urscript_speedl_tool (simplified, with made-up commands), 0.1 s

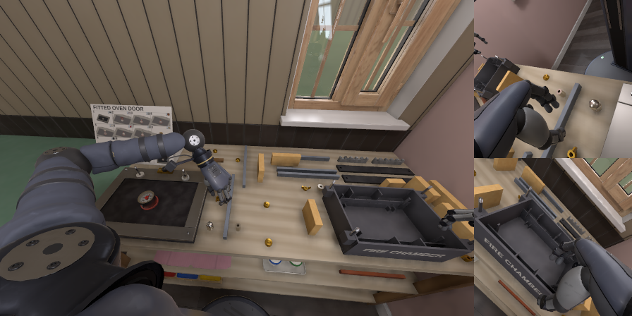R 562 413 151, 0 100 0, -16 0 99, 63, tips 15 8 124, 23 86 126, 6 86 125, -10 40 66, -21 39 60. L -71 493 332, 0 100 0, -75 0 66, 34, tips 15 -22 125, 24 -71 125, 6 -72 126, -10 -40 66, -21 -39 59. Base. Head 26 42. Camera 598, 0 67 74, 100 0 0

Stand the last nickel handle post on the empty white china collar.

right: speedl(in_tool([0.000, 0.000, 0.000, 0.00, 0.00, 0.00]), a=5)
right: rq_move(87)
right: set_thumb([0.000, 0.000, 0.000])
right: set_index([0.000, 0.000, 0.000])
right: set_middle([0.000, 0.000, 0.000])
right: set_ring([0.000, 0.000, 0.000])
right: set_little([0.000, 0.000, 0.000])
left: speedl(in_tool([-0.024, -0.208, 0.054, 0.01, 0.02, 1.28]), a=5)
left: rq_move(163)
left: set_thumb([0.000, 0.000, 0.000])
left: set_index([0.000, 0.000, 0.000])
left: set_middle([0.000, 0.000, 0.000])
left: set_ring([0.000, 0.000, 0.000])
left: set_little([0.000, 0.000, 0.000])
set_base([0.000, 0.000, 0.00])
set_head([0.00, 0.00])
